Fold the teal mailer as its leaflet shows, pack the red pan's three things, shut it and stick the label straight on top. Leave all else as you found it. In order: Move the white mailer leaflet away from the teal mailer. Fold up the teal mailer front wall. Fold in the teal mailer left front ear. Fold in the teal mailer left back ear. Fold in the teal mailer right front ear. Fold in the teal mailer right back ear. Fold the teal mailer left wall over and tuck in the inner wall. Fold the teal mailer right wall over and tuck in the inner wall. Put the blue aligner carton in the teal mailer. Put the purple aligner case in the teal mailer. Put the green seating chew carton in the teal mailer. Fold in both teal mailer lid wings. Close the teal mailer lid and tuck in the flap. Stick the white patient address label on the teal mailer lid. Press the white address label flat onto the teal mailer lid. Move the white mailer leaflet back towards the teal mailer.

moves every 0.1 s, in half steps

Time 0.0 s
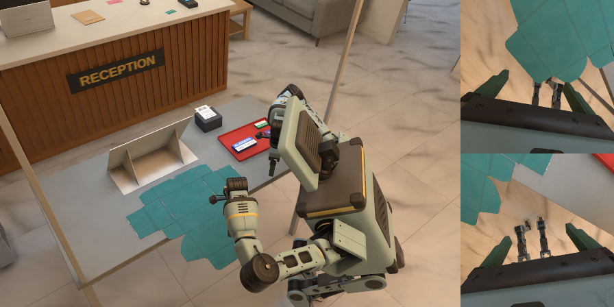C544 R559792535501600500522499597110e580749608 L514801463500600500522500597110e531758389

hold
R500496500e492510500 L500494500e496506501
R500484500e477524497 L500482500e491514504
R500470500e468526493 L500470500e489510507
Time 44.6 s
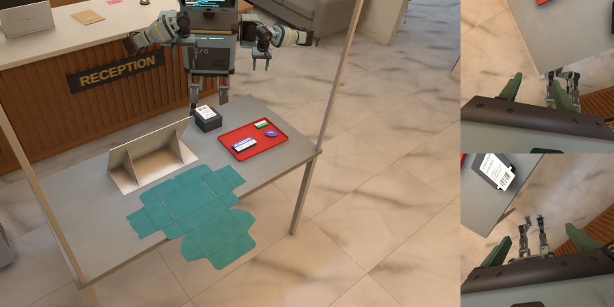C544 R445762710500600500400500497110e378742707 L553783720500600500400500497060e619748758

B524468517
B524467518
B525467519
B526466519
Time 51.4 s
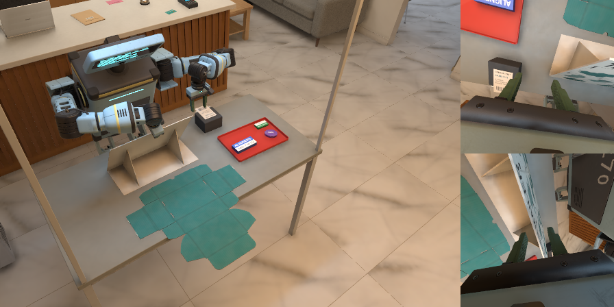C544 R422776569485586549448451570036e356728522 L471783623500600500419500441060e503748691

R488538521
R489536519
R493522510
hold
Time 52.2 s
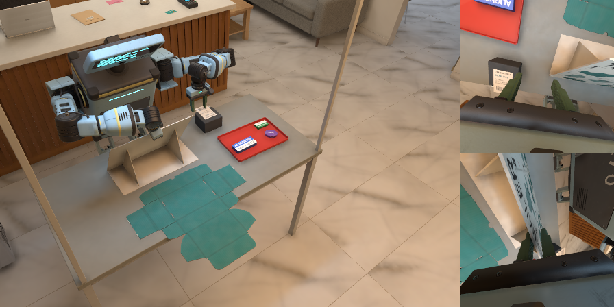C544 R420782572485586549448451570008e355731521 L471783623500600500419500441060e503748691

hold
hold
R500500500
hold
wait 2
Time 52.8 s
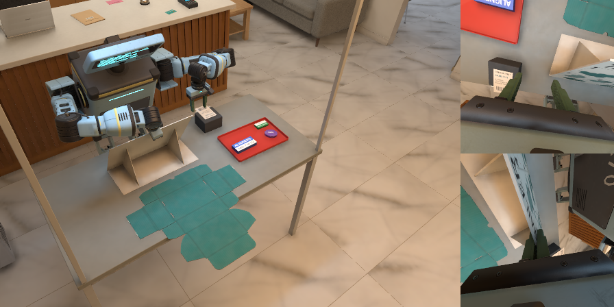C544 R420782572485585550448450569002e355731521 L471783623500600500419500441060e503748691

R500494500
R500490500
R500486500
R500486500
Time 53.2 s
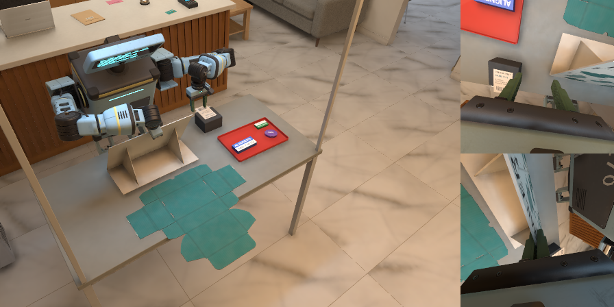C544 R420780572485586549448451570002e355730521 L471783623500600500419500441060e503748691

hold
R500494500
hold
hold
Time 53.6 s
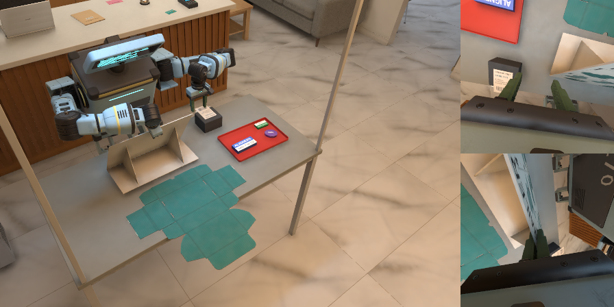C544 R420779572485586549448451570002e355730521 L471783623500600500419500441060e503748691

R476490468502510501500e459492485
R451482438502522501500e421488473
R437482423500526500500
R435488426500526500500
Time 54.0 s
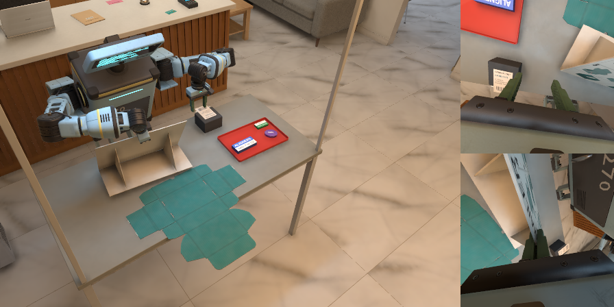C544 R410776559493586550459451577002e341728517 L470783623500600500419500441060e503748691

R437490427502526501500
R437492427502526501500
R435494426502526501500e406506494
R434494428502526501500e407508499
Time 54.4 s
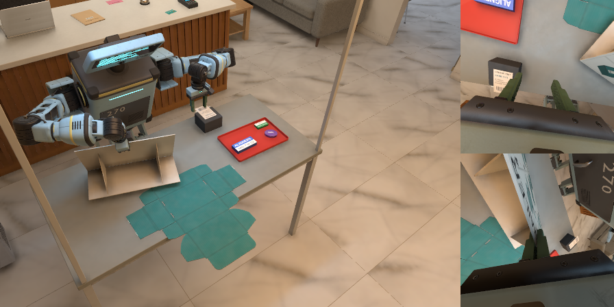C544 R398775545501586551473451583002e320730513 L471783623500600500419500441060e503748691

R433496432500524500500e409514503
R432498431500526500500e413514508
R432498431502526501500e415516512
R432500431502526501500e422518515
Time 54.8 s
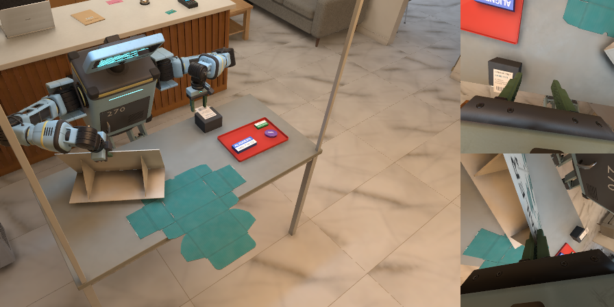C544 R381775528513586550492451587002e301733515 L471783623500600500419500441060e503748691

R430500432500528500500e424518519
R429498434500528500500e428520522
R428498436503528500500e434520524
R427500437503528500500
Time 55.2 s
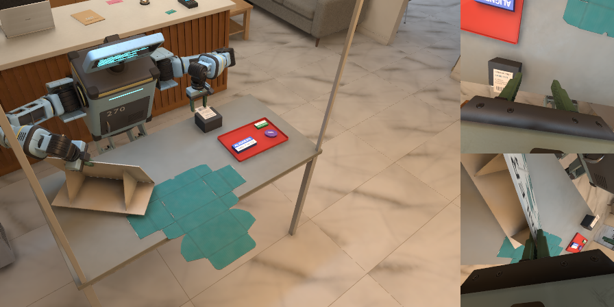C544 R366775514523586546511451586002e285737520 L471783623500600500419500441060e503748691

R425500436500530500500
R425498436500530500500
R424502438502530501500
R424504441502530501500
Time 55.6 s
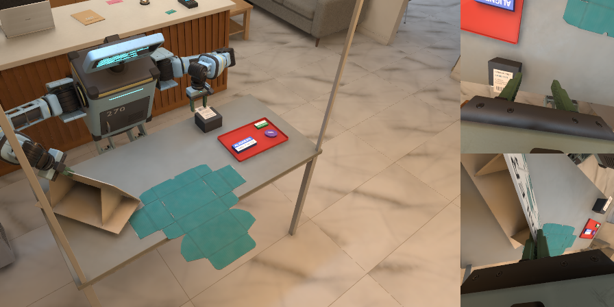C544 R350775500532586539530451582002e274742525 L471783623500600500419500441060e503748691

R425506441501530498500
R425506441501532498500
R425510443500532500500
R429512448500530500500
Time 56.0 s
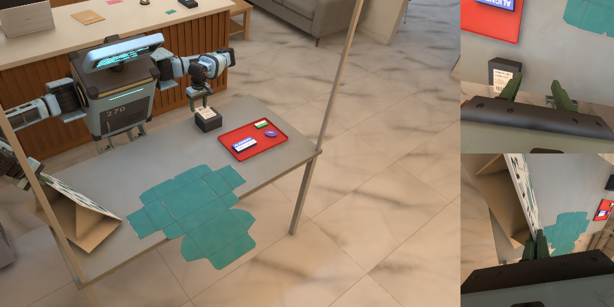C544 R333777487541586530549451573002e266747530 L471783623500600500419500441060e503748691

R438514456500526500500
R451516465500520500500
R471518479501512498500
R487518491
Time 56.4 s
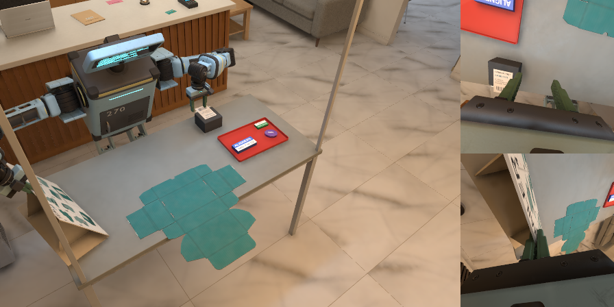C544 R324781481545586525557451566002e263749533 L471783623500600500419500441060e503748691

hold
R500504500
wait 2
R502502501499500502512
R502502501499500502527
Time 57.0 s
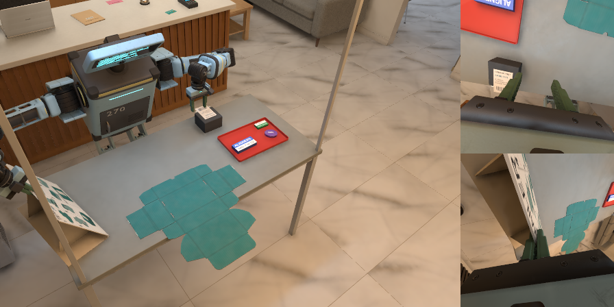C544 R324782480545585525557450566004e263749533 L471783623500600500419500441060e503748691

R502500501
R498492499499500502515
R488464486
R480438476
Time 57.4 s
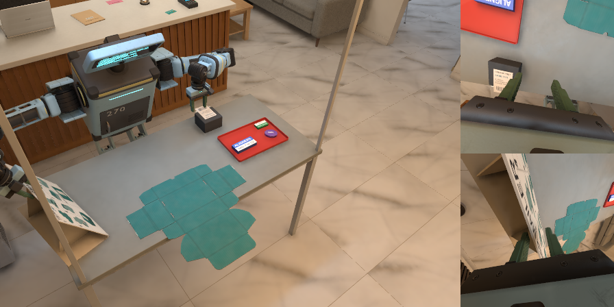C544 R323779479545586525557451566033e264749533 L471783623500600500419500441060e503748691

R491434481499492502500e528468481
R515444496495480504500e532466476 L497504493500506500504
R556464521490460507500e536468477 L489526457500532500500
R590484546486444512496e544468473 L479548416500560497503
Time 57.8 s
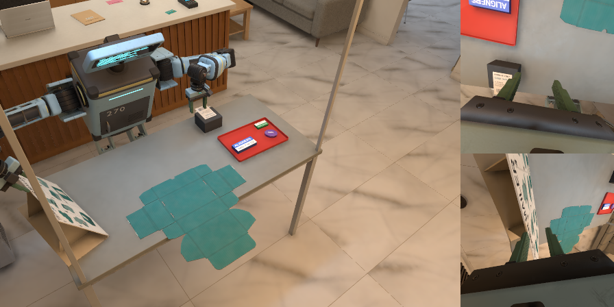C544 R327767479538588528547455576033e270742528 L469786620500600500413500450064e504748686

R606490554483438513500 L473558397501574496500
R606492554485438511497 L473558394500576497504
R605496553485438511500 L472558396500578497500
R605504549485436511497 L469558396498578496504e492524391
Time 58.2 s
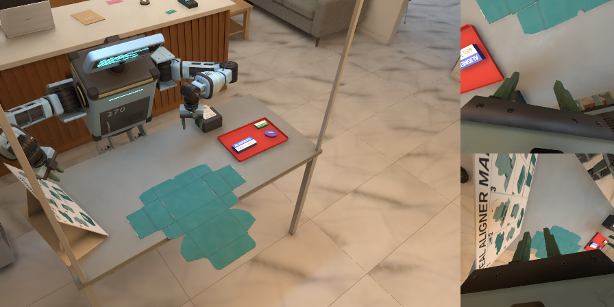C544 R349766491516594530510469594026e283735521 L463798597502600500400502504071e507753660

R607516540482438504500 L470560395498576496500e483522394
R607530536482438497497 L472560396500576497503
R607544530480438493500e574490479 L472562398498570499500
R608552528481438492497e574496482 L472566398497562498500
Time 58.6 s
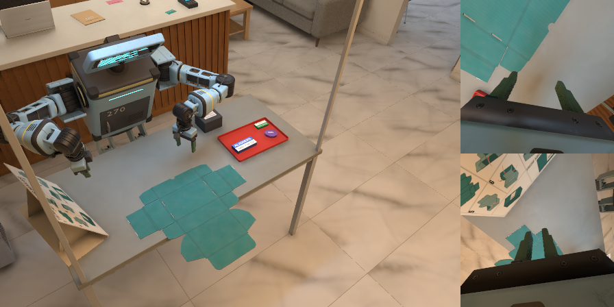C544 R373772499503598520465482592020e300731516 L457812575503600499417503556078e502759638

R609554527481438492500e581500484 L473570401497554498500
R610556522480438490497 L476568411497546498500
R610558522480438490500 L485544445497528500500
R610558522483438490497 L497516480497510500503
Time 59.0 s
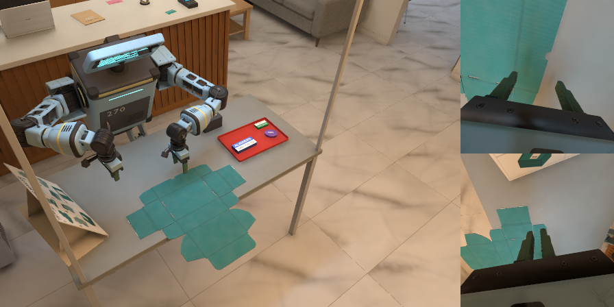C544 R396784504502600507426496567014e319732513 L452825558503600497440504580078e494765623

R610556522480438490500
R611558521480438490500 L502498501
R610562518485440487500e581530507
R609568512490438483496e575536509
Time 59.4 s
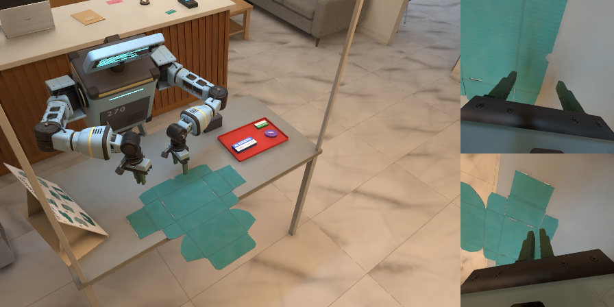C544 R420797510509600497404509526011e338738513 L452825558503600496441505580081e494765623

R607570508492438480500
R607572508495438479500
R606574507497438480500
R604574506498440479495
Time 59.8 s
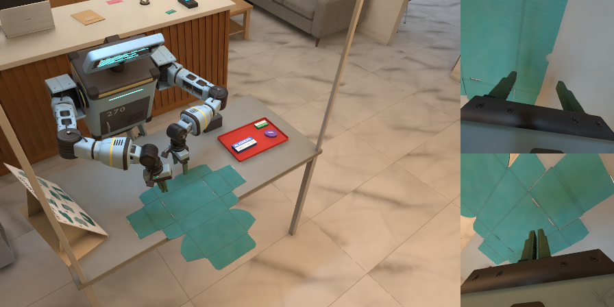C544 R443812512523597502405523479005e354750517 L452825558503600496440505580081e494765623

R597568506497444480500
R588562504497448480500
R565546502498462486500
R528524498497482493500
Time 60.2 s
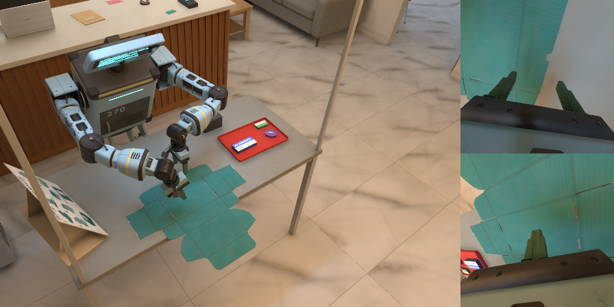C544 R462826515532594512423533446000e370763526 L452825558503600496440505580081e494765624

R506504495498496496500
hold
hold
hold
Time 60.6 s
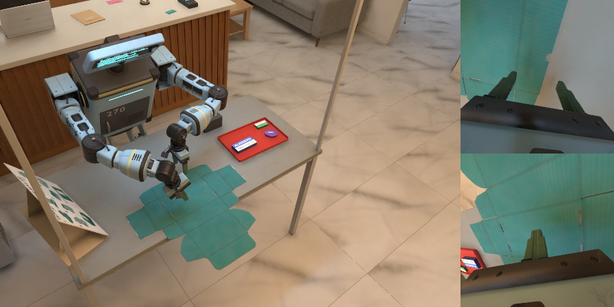C544 R463826514534593512425534444000e370764526 L452825558503600496440505580081e494765624

hold
R500500497 L501502498
hold
hold
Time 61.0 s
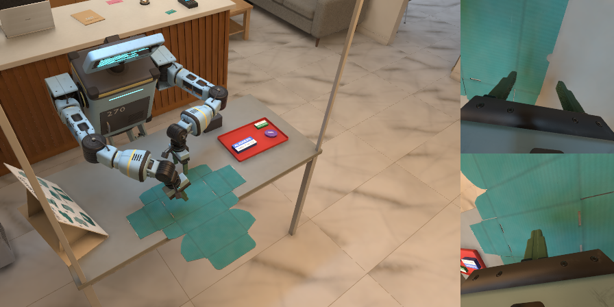C544 R463826514534593512424534444000e370764526 L452825557503600496440505580081e494766623

hold
R500524503 L500528497
R499548504 L502558494
R502558504 L505568494
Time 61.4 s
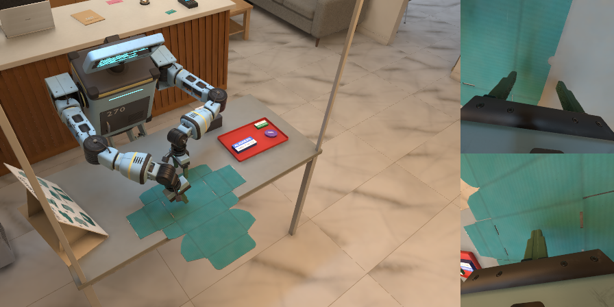C544 R463833514534593512424534444000e370767527 L452833557503600496440505580081e493769623

R503550502 L506558492e492522497
R502540504 L505544494
R499528502 L504530495
L502516497
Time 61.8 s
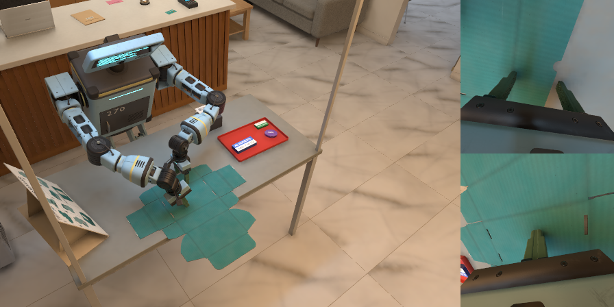C544 R463839515534593512425535444000e372771530 L453840556503600496441505580081e492772623

R497516500
hold
hold
R500518500 L506510492
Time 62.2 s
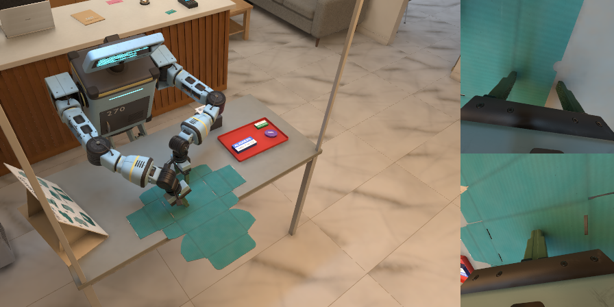C544 R463839515535593512425535444000e372771529 L453840556502600497441503580081e492773622

R500522500 L511508485
L515506479
L519504477
L514498483497500498497
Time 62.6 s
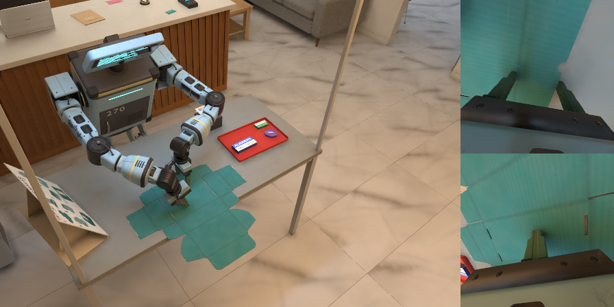C544 R463839515535593512425535444000e372771530 L455840554502600498441503580082e491773621

L510494490
L507490490
R498522503 L506488492
L502494494
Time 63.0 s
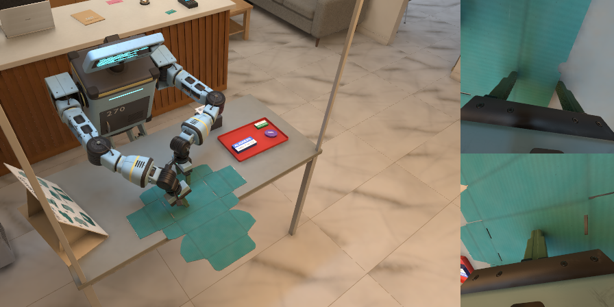C544 R463839514535593511425535444000e372771530 L455839553503600497441504581080e491772621

R498522503 L500504497
L497508500
L499510502
L502508497
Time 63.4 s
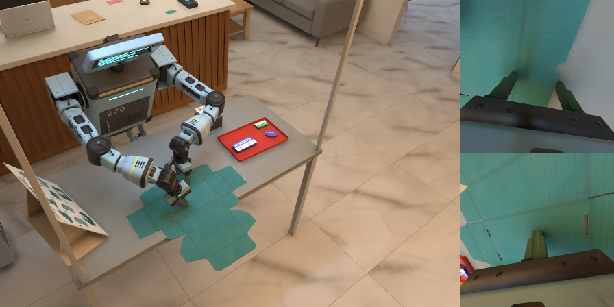C544 R463839514535593512425535444000e372771529 L455840554503600496441505580079e491773622

L509504491
L510500490
L509492491
L506484492
